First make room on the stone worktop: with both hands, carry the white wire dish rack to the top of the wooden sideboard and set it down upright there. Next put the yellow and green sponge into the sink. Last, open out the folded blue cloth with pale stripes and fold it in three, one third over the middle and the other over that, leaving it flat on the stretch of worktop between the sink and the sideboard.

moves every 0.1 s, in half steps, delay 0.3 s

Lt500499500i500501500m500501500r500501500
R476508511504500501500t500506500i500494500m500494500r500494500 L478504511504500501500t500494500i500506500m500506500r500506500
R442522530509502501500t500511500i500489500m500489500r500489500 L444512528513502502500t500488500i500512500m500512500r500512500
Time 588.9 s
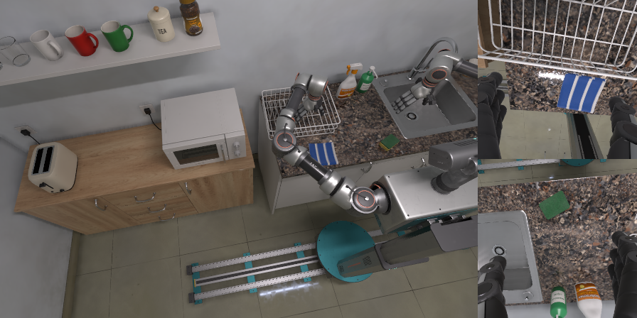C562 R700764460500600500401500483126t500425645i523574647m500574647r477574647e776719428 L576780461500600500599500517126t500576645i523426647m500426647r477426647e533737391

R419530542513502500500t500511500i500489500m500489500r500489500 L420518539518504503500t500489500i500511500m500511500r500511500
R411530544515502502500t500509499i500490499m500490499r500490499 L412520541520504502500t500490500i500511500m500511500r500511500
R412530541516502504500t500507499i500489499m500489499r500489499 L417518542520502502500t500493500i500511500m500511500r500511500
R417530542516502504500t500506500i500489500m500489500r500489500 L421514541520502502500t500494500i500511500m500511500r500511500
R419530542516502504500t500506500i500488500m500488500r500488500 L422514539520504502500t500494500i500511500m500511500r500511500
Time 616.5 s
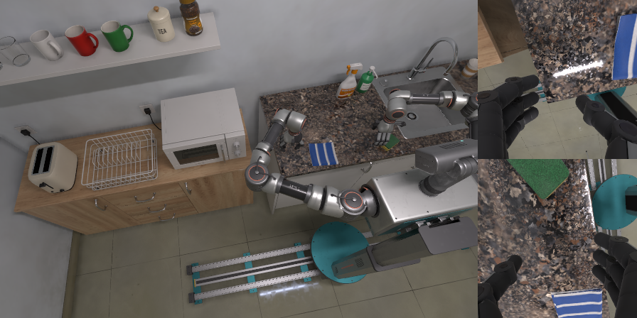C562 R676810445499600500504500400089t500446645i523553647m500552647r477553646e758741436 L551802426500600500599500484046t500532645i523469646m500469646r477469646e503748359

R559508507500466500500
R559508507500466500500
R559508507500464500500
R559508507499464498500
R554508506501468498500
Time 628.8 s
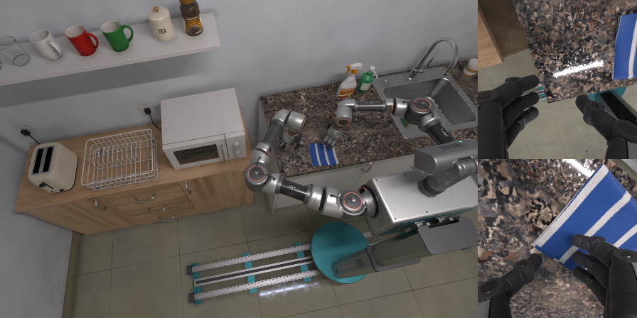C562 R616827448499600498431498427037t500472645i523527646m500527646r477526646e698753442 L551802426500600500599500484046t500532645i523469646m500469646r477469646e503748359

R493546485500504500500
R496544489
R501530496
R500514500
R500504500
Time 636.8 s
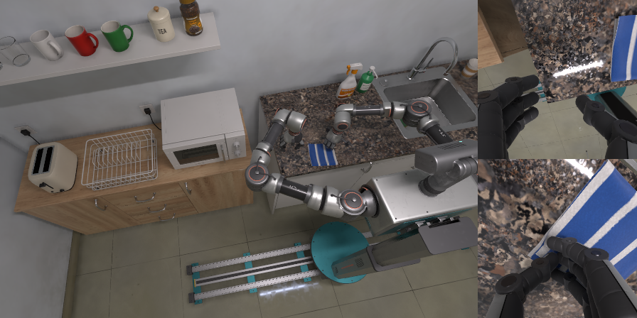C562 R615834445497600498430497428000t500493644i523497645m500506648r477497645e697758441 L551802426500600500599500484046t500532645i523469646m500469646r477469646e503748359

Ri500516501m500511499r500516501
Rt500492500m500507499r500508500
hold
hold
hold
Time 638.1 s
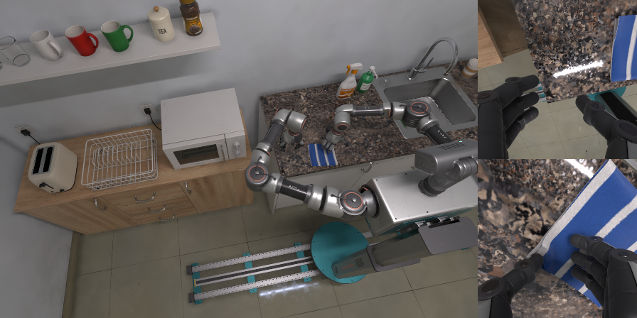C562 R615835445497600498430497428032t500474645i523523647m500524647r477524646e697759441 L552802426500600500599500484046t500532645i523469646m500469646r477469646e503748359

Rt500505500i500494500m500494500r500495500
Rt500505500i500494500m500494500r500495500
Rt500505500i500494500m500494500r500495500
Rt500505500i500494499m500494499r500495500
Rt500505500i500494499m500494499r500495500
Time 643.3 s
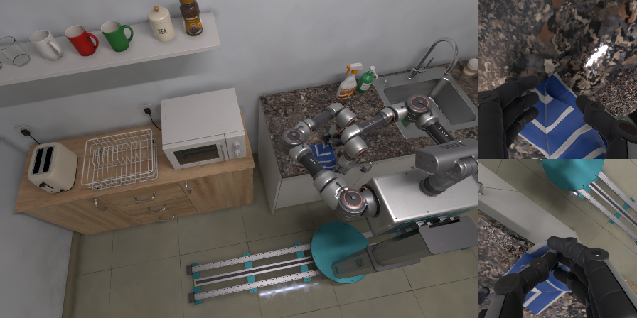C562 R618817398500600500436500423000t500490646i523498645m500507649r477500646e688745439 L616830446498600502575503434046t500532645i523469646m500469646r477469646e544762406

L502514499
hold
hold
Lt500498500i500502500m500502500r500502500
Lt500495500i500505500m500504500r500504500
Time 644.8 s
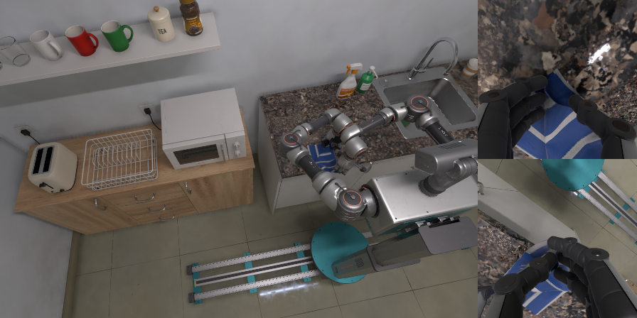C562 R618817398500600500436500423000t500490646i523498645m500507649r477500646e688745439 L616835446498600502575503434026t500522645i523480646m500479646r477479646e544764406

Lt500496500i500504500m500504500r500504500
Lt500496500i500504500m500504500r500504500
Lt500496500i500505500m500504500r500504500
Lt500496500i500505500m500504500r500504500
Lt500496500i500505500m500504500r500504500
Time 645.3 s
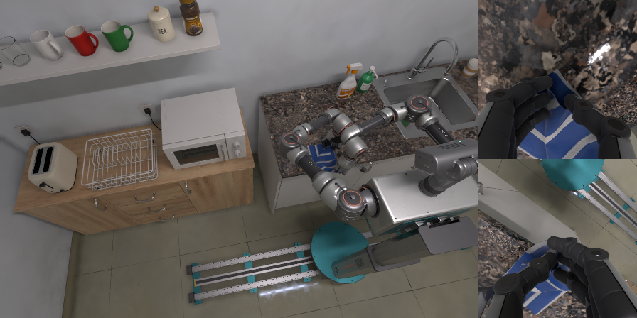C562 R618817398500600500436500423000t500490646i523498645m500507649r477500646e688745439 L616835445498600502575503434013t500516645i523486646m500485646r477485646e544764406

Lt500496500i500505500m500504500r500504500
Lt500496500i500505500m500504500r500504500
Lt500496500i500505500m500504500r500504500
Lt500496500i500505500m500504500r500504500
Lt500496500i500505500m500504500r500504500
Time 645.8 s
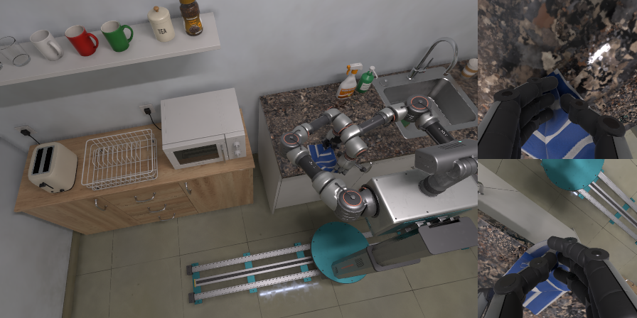C562 R618817398500600500436500423000t500490646i523498645m500507649r477500646e688745439 L616835445498600502575503434004t500511645i523493647m500490646r477490646e544764406

Lt500495500i500504500m500505500r500504500
Lt500495500i500503500m500506500r500505500
Lt500494499m500507499r500505500
Lt500497499m500504499r500501500
Lt500493497i500503499m500507497r500501499
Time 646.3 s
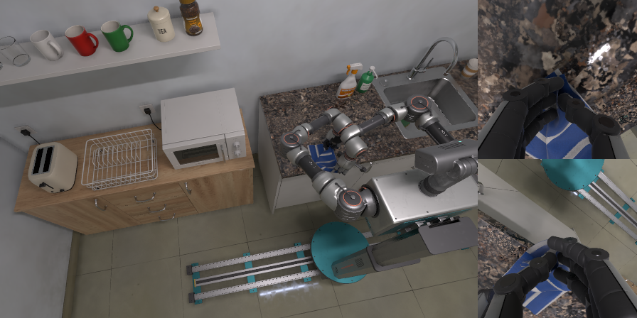C562 R618817398500600500436500423000t500490646i523498645m500507649r477500646e688745439 L616835445498600502575503434000t500509646i523499647m500492648r477495647e544764406

Lt500491496m500508497r500502499
Li500503499
Lt500491496
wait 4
R500496500500484500500 L499482498499494498500
R500492500500468500500 L501466496499490498500
R500490500501462502500 L502460493498490499500
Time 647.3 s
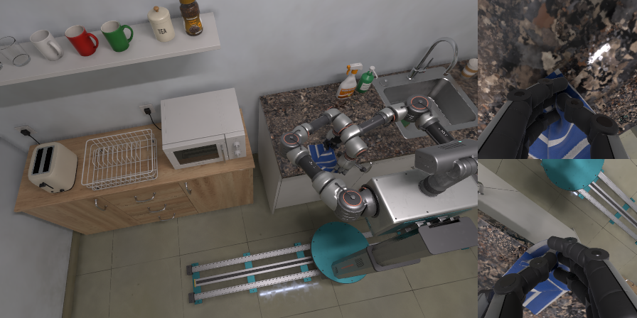C562 R618817398500600500436500423000t500490646i523498645m500507649r477500646e688745439 L616835445498600502575503434000t500508646i523503646m500492649r477499646e544764406

R502488499501462502500 L502460493498490499500
R510482499500468500500 L497458490498484499500
R519476500500474500500 L492454488499478498500
R528470502500480500500 L487450483500472500500
R538464501499486498500 L483446478498466501500
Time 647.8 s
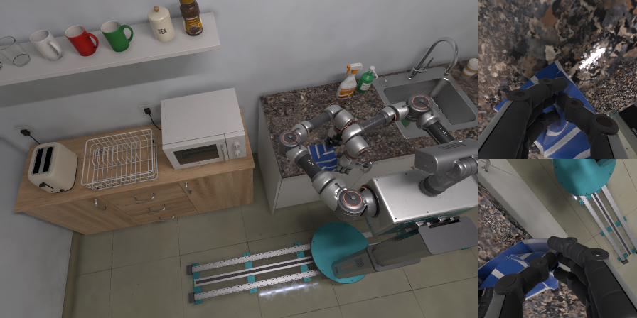C562 R619813398499600500467500406000t500490646i523498645m500507649r477500646e690743439 L615823443500600500583500445000t500508646i523503646m500492649r477499646e542760405

R544460499499490498500 L481444479498464501500
R544460501500490500500 L479444479500462500500
R542462502500490500500 L479444479500462500500
R542460502499490498500 L479444479498464501500
R542460502499488498500 L480446477498464501500
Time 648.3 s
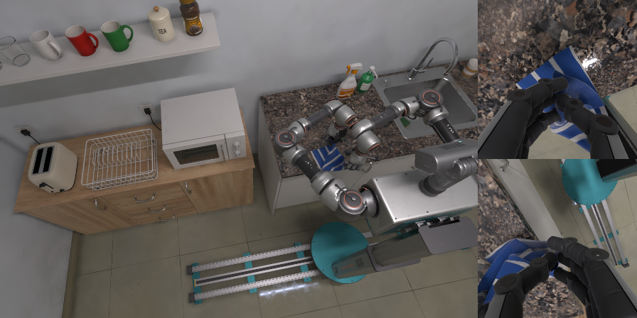C562 R629804398499600500478500402000t500490646i523498645m500507649r477500646e700737442 L611809438500600501596500472000t500508646i523503646m500492649r477499646e536753402

R541462504500488500500 L482448476500464500500
R539464503499490498500 L484452476500464500500
R535466504499490498500 L486454475498462501500
R531468507500490500500 L492460473498462501500
R528468508500492500500 L494464473498464501500e488476489
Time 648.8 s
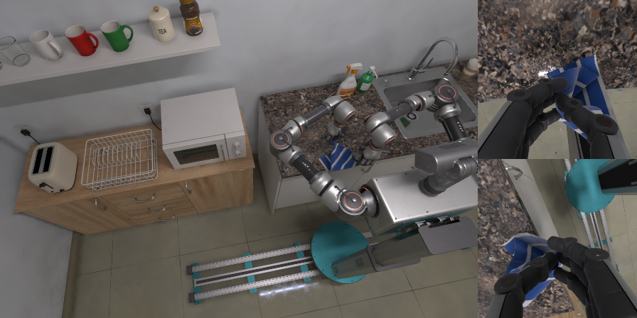C562 R641793399499600500489500401000t500490646i523498645m500507649r477500646e711732443 L605794432500600501600500508000t500507646i523503646m500492649r477499646e530746397

R526470509499492498500 L497466470498464501500e488476489
R524472509499492498500 L501470468500464500500e491478490
R522472510500492500500 L501472468500464500500
R522474510500492500500 L500472466498464501500
R522474510499492498500 L502474466498464501500
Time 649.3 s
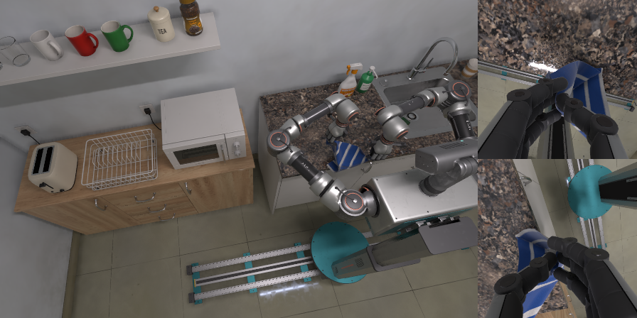C562 R648784401499600500497500400000t500490646i523498645m500507649r477500646e721728442 L604784423500600501591500542000t500507646i523503646m500491649r477499646e527739394

R520472511499492498500 L503474468500464500500
R521472513502492499500 L501472468500464500500
R520474511500492500500 L502472466498464499500
R522474510500492500500 L502472466498464499500
R522474510500492500500 L501474468500464500500
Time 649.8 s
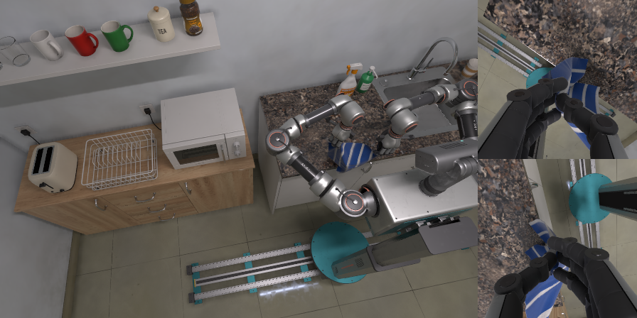C562 R655776404499600500506500400000t500490646i523498645m500507649r477500646e729725441 L604776414500600501570500571000t500507646i523503646m500491649r477499646e526734392

R522472510500492500500 L500474466500464500500
R520472511499492498500 L502474466498464501500
R520474511499492498500 L502472466498464501500
R520476511502492499500 L501474470498466501500
R512484507 L501484483500478500500
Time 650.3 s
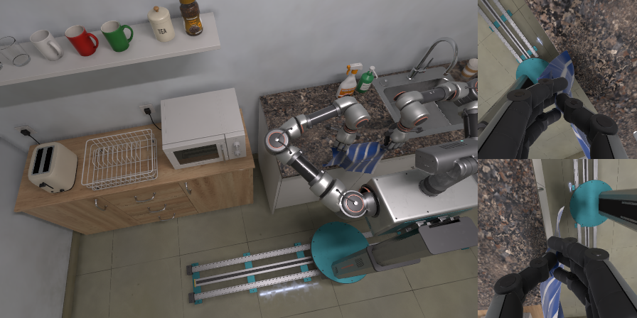C562 R661769407499600500513500401000t500491646i523498645m500507649r477500646e736723439 L604769405500600501541500591000t500507646i523503646m500491649r477499646e525728389

R504496501500498500500 L500496494
R500500500
hold
hold
L500500500
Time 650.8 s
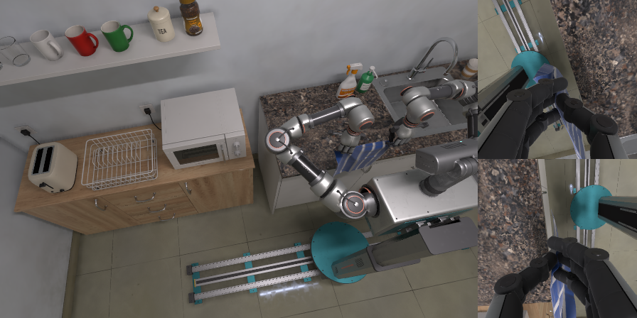C562 R663765408499600500517500402000t500491646i523498645m500508649r477500646e739722439 L605765400500600501525499597000t500507646i523503646m500491649r477499646e524725388

hold
hold
hold
hold
hold
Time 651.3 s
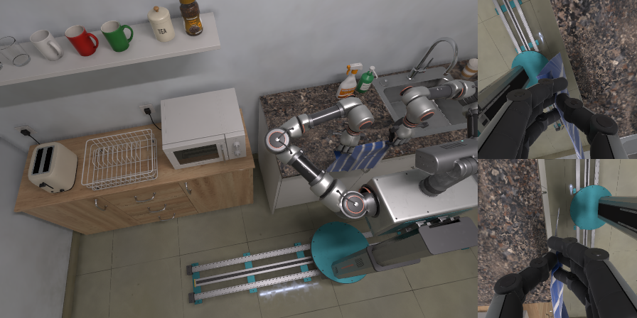C562 R663765408499600500517500402000t500491646i523498645m500508649r477500646e739722439 L605765400500600500526500597000t500507646i523503646m500491649r477499646e524725388

R500500500
hold
hold
hold
hold
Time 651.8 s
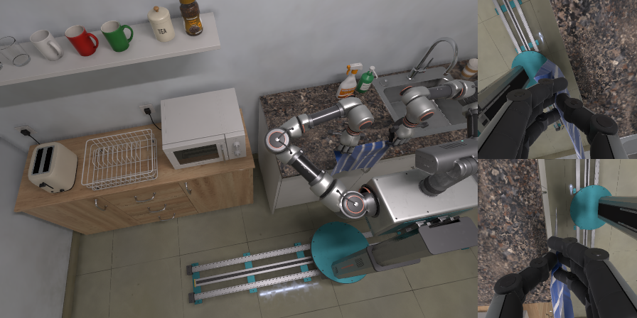C562 R663765408499600500517500402000t500491646i523498645m500508649r477500646e739722439 L605765400500600500526500597000t500507646i523503646m500491649r477499646e524725388

hold
hold
hold
hold
hold
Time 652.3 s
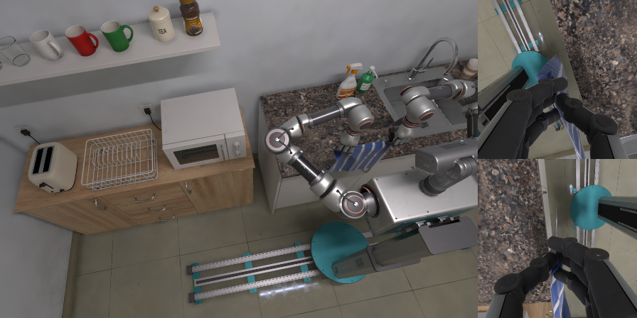C562 R663765408499600500517500402000t500491646i523498645m500508649r477500646e739722439 L605765400500600500526500597000t500507646i523503646m500491649r477499646e524725388

hold
hold
hold
hold
hold
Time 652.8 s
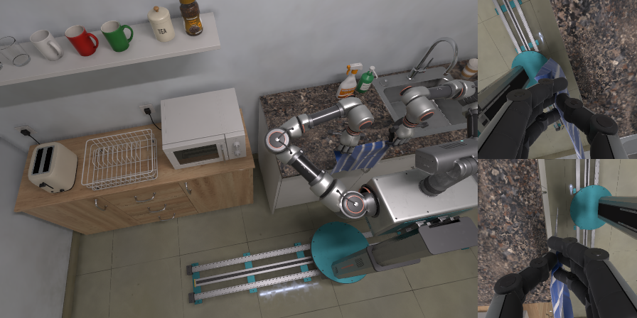C562 R663765408499600500517500402000t500491646i523498645m500508649r477500646e739722439 L605765400500600500526500597000t500507646i523503646m500491649r477499646e524725388

hold
hold
hold
hold
hold
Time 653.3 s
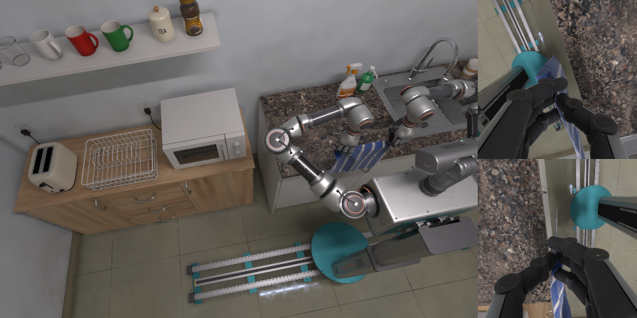C562 R663765408499600500517500402000t500491646i523498645m500508649r477500646e739722439 L605765400500600500526500597000t500507646i523503646m500491649r477499646e524725388

hold
hold
hold
hold
hold
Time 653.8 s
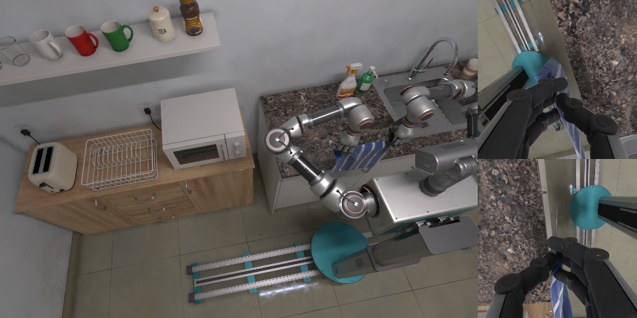C562 R663765408499600500517500402000t500491646i523498645m500508649r477500646e739722439 L605765400500600500526500597000t500507646i523503646m500491649r477499646e524725388

hold
hold
hold
R499538509 L497538509e496516499
R494574521 L496574520e490534501
R491580538 L493580538
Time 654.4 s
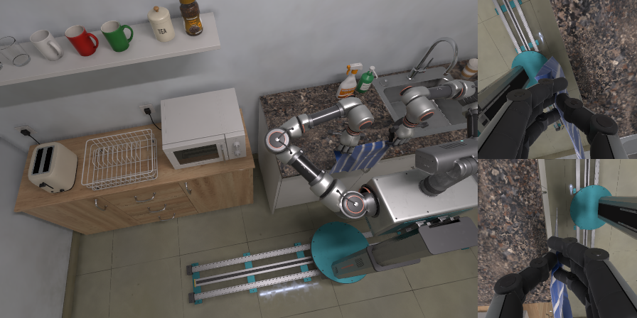C562 R663765408499600500517500402000t500491646i523498645m500508649r477500646e739722439 L605765400500600500526500597000t500507646i523503646m500491649r477499646e524725388

R490572555502502499500 L489572554
R486562571 L486562571502500499500
R486552584504500501500 L484552584504500501500
R484550591507500502500e509522501 L484550591506500500500
R482550593507502502500 L483550595506500500500
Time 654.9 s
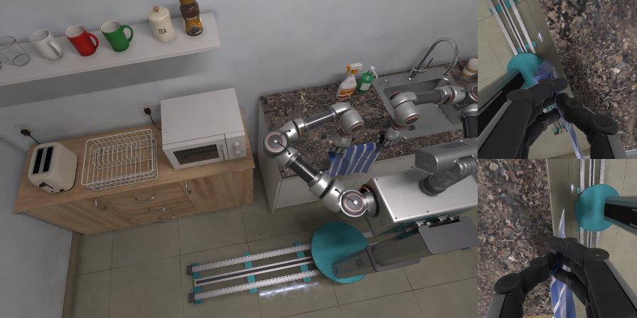C562 R661785420500600500517500401000t500491646i523498645m500508649r477500646e741735441 L602785412500600500526500597000t500507646i523503646m500491649r477499646e523736389

R483548595 L481550596507500502500
R482550593507500502500 L482550593507500502500
R482550593507500502500 L482550593506500500500
R484548593507502502500 L482550593506500500500e521520521
R482548593507502502500 L483550595508500500500e524514524
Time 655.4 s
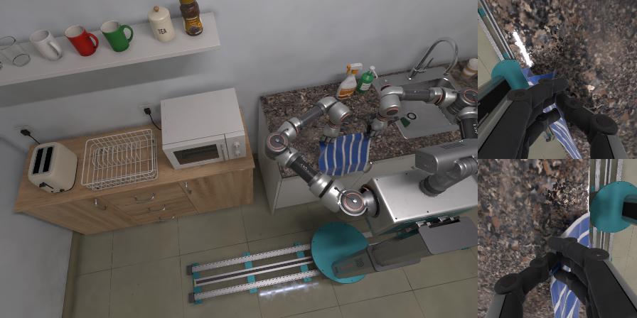C562 R656799446499600505516505401000t500491646i523498645m500508649r477500646e740742442 L598799438499600504526496597000t500507646i523503646m500491649r477499646e527744394

R482550593507502502500e487514504 L483550595509500501500e531520526
R483550595507502502500e468524504 L483548595e517512514
R481548594506500500500 L483548595506500500500e540528529
R481548594507500502500 L483550595507500502500e544538528
R482548593507502502500 L482550593507500502500e552528532
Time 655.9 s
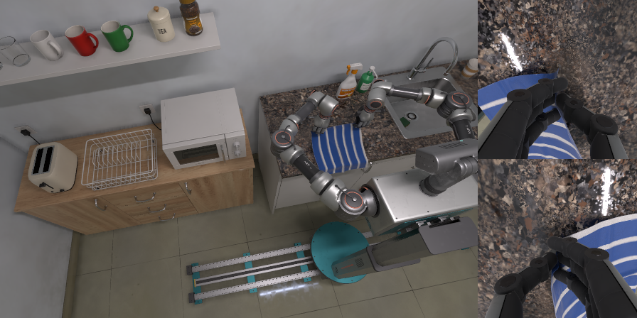C562 R652813472499600509515509401000t500491646i523498645m500508649r477501646e732749443 L593814464499600508526492596000t500507646i523503646m500491649r477499646e535749401

R485548588507502502500 L485546588509500501500
R485544580507502502500 L487542579
R487534560509500501500 L489536560508500500500
R492528542509500501500 L492530542509500501500
R495524533509500503500 L493524533509498501500
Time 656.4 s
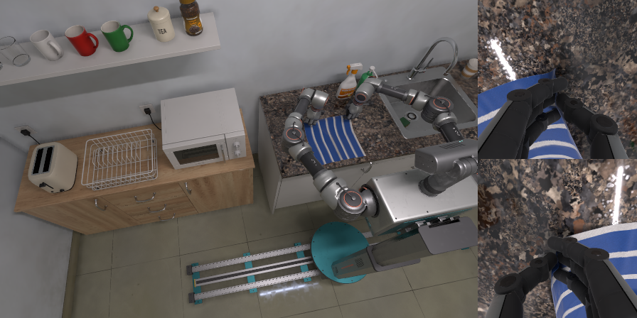C562 R648827496498599512514513402000t500491646i523498645m500508649r477501646e717758444 L589827489498599512527489596000t500507646i523503646m500491649r477499646e550758410

R496522526509500503500 L494522529509498501500
R497512518 L496514516
hold
R498498501
hold
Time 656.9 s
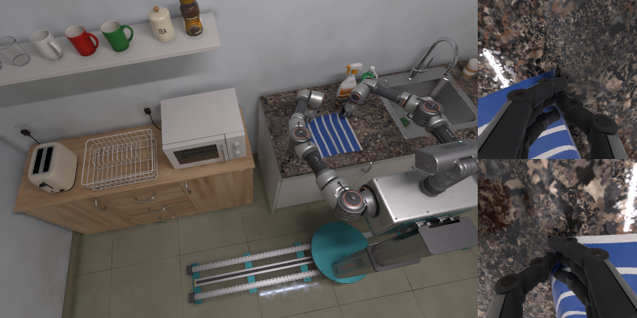C562 R646834505497598519514519403000t500491646i523498645m500508649r477501646e712761443 L587834497497598518526484595000t500507646i523503646m500491649r477499646e556762412

R499496498500498500500 L499496498
R501482491499484498500 L503478489500502500500
R505466482501470496500 L506456477501504502500
R509462468502466493500 L507452462501504502500
R510466457500464492500 L511456448498506501500
